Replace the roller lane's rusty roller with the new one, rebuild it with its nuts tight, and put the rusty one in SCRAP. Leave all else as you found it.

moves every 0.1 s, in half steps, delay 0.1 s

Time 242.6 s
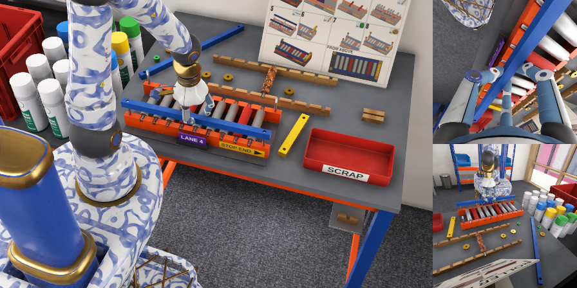C548 R482741487503600509531490595025t500490646i520517648m480517648e443614448

R497500495
R496500498
R498500501t500509497i497488497m503488497
R501500504t500513495i496483494m504482494
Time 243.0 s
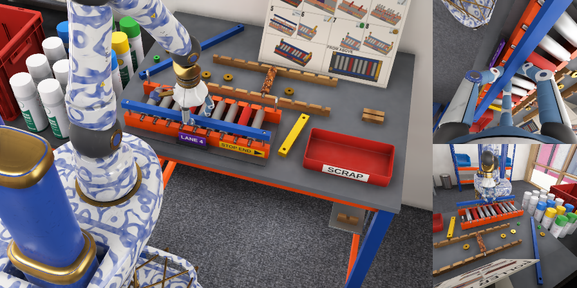C548 R481742486503600509531490595025t500490646i520517648m480518648e443614448

R499500503t500519493i494478492m505476492
Rt500526487i492474489m507473489
R498500497t500533481i491472488m509471488
Rt500537474i489470486m512469486
hold
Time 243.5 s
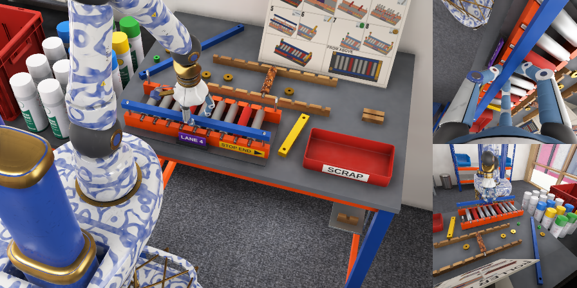C548 R482742487503600509531491595025t500488649i520515647m480515647e443615448

hold
R498502497t500514492i497493499m503492499
R499506498t500519486i495489498m504488497
R500510500t500525481i494485497m506483496
R500512500t500529476i492479494m508478493
R500510500t500534473i491475491m509473491
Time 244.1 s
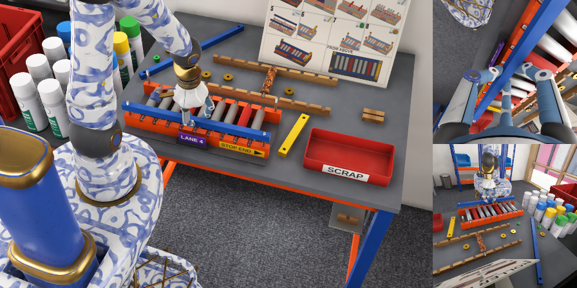C548 R482744487503600509531491595026t500489646i520516648m480516648e443615450

R500510500t500535473i489471488m511469488
R500510500
R500510500
R500510500i497491497m503490497
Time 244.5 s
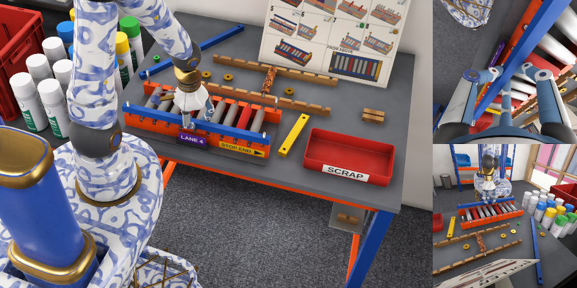C548 R482746487503600509530490595025t500489645i520516648m480516648e445616452

R500510500i496486495m504486495
R500510500502500499500i495481493m505480493
R502496503500500500500i494473490m507472490
Ri491470488m510469488
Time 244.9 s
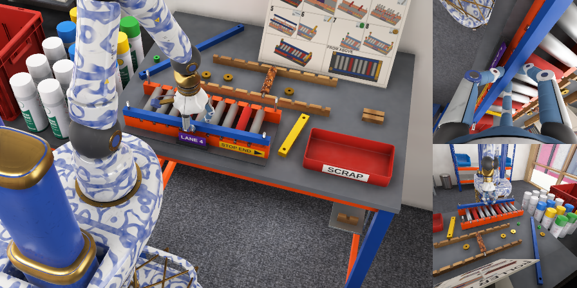C548 R481748486503600509531490595026t500492645i520519648m480519647e446616454

Ri487468486m514468486
hold
hold
hold
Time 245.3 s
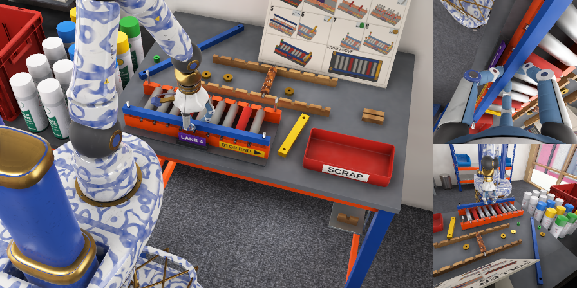C548 R482747487503600509531491595025t500490645i520517647m481517647e446616453

R499500503502500499500
R501504504
R501508504
R499510503
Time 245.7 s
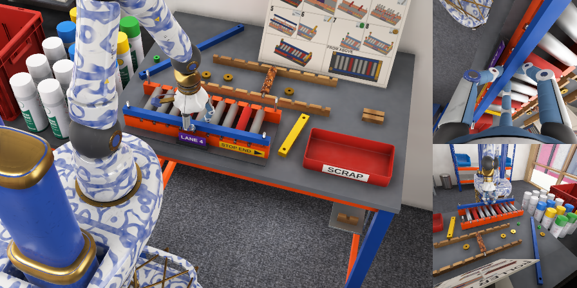C548 R482748487503599510531490595025t500489645i520516647m481516647e446616454

R499510503
hold
R501504502
hold
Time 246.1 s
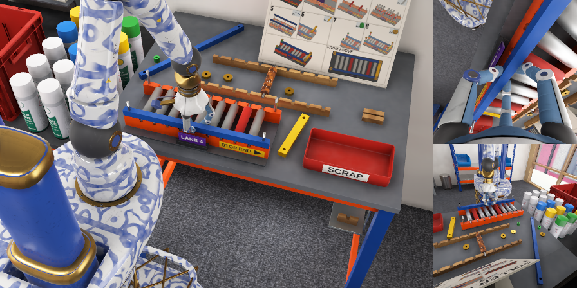C548 R482750487503599509531490595025t500489646i519515647m481516647e447617456

hold
Rt500531478i499495500m501495500
R499500503t500514493i499498500m500498500
R502500506t500499500i500499500m500499500
Rt500497500i501498499m499498499
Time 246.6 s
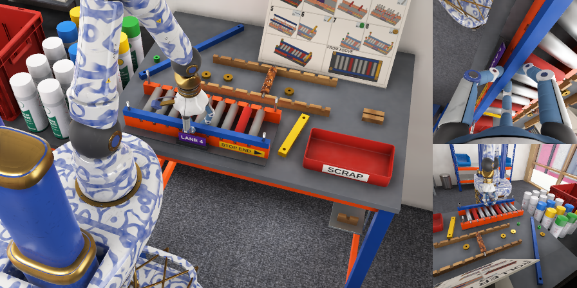C548 R481750487503599509531490595027t500490645i520518648m480519648e447617456

R501500509i502499499
R503500508t500499500i503500500m498500500
R502500506t500497499i504502500m496502500
Rt500486499i509503500m491503500
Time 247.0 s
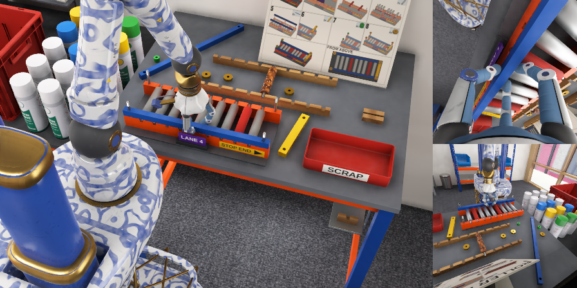C548 R482750488503599509531490595031t500483647i521517647m479517647e448617456

Rt500479499i512504500m488504500
Ri508502500m491501500
Rt500491500i506500500m496499500
R499496498t500500501m499498500
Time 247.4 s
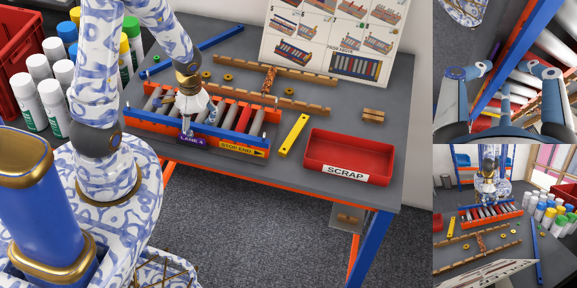C548 R482750489503599510531490595053t500467646i528519646m470520647e448617456

R499478498t500503501i506500501
R499460503i506500501m501499500
R499458513500496500500i500499500
R497466528498492501500i497499500
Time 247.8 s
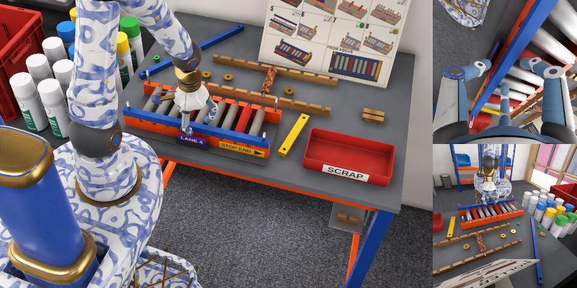C548 R482745489503599510531490595058t500464647i534519647m468518647e445616452

R498478557498484501500i496499500
R496486583498476501500
R493494604496470501500
R491498615496466501500
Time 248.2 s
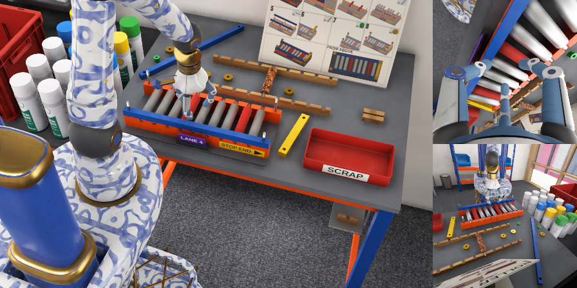C548 R481740500502600509520491598055t500465647i531518647m469518647e444616455

R491502622498464501500
R491504622500464500500
R491508622500464500500
R491510622499464498500
